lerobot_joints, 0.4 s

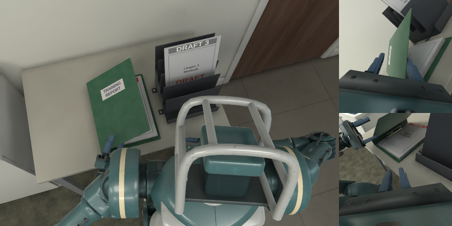R joints 39 48 -98 131 -6 -28 -133, 255 19 82, 29 82 -50, 94 -33 -1, 20. L joints -59 47 -9 117 -136 -48 -82, 260 283 107, 96 -27 8, -6 -45 -89, 59. Torso joints 402. Base. Camera -75 139 1235, 37 -5 -93, -2 -100 5
{"right_j1.pos": 39.0, "right_j2.pos": 47.6, "right_j3.pos": -98.5, "right_j4.pos": 130.6, "right_j5.pos": -6.1, "right_j6.pos": -28.1, "right_j7.pos": -133.5, "right_grip.pos": 18, "left_j1.pos": -59.1, "left_j2.pos": 47.4, "left_j3.pos": -8.9, "left_j4.pos": 117.0, "left_j5.pos": -136.3, "left_j6.pos": -48.1, "left_j7.pos": -82.1, "left_grip.pos": 54, "t1.pos": 401.7, "forward.pos": 0.0, "left.pos": 0.0, "turn_left.pos": 0.0}

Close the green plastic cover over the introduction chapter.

{"right_j1.pos": 39.0, "right_j2.pos": 47.6, "right_j3.pos": -98.5, "right_j4.pos": 130.6, "right_j5.pos": -6.1, "right_j6.pos": -28.1, "right_j7.pos": -133.5, "right_grip.pos": 18, "left_j1.pos": -61.8, "left_j2.pos": 38.4, "left_j3.pos": -0.5, "left_j4.pos": 127.0, "left_j5.pos": -131.1, "left_j6.pos": -15.5, "left_j7.pos": -105.8, "left_grip.pos": 54, "t1.pos": 401.7, "forward.pos": 0.0, "left.pos": 0.0, "turn_left.pos": 0.0}
